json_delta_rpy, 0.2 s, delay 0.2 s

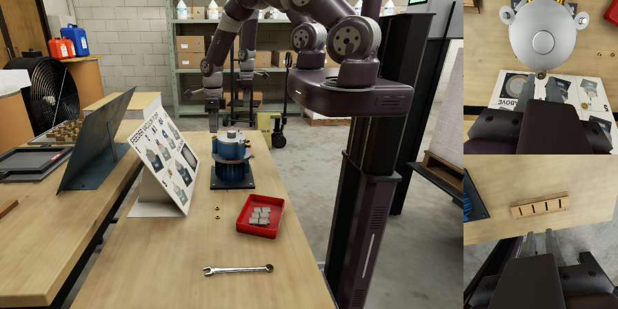R 272 -405 230, 0 0 -100, 1 -100 0, 20. L 414 -97 211, 0 0 -100, 12 99 0, 23. Base. Camera 373 894 534, -2 -92 -40, -100 3 -1

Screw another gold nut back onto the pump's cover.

{"left": {"position": {"x": -0.8, "y": 29.8, "z": 1.3}, "rotation": {"roll": 0.0, "pitch": -0.1, "yaw": 17.0}, "grip": 0.28}}
